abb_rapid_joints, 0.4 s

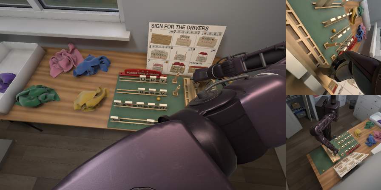R joints 22 112 -84 116 11 -2 19, 234 -479 128, 13 -50 -86, 59 73 -33, 8, tips 13 31 104, 18 52 103, 3 51 102, -8 34 55, -18 33 50. Torso joints 736. Base. Head -32 64. Camera 102 -37 656, 37 -23 -90, -53 -85 0
MoveAbsJ [22.2,111.9,-83.6,116.4,11.0,-2.1,19.1], vmax, fine, tool0;
g_MoveTo 8.2;
Set_thumb [12.8,30.5,104.4];
Set_index [18.0,51.6,103.0];
Set_middle [3.0,51.0,102.1];
Set_ring [-8.1,34.1,55.2];
Set_little [-17.7,32.9,49.7];
Set_torso [735.8];
Set_base [0.0,0.0,0.0];
Set_head [-32.0,63.9];

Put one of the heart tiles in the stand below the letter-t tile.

MoveAbsJ [25.3,111.5,-86.8,114.0,11.0,3.0,19.4], vmax, fine, tool0;
g_MoveTo 0.0;
Set_thumb [13.1,37.9,102.3];
Set_index [18.5,48.3,102.2];
Set_middle [3.2,48.0,100.7];
Set_little [-17.2,32.9,49.2];
Set_base [0.0,0.1,0.0];
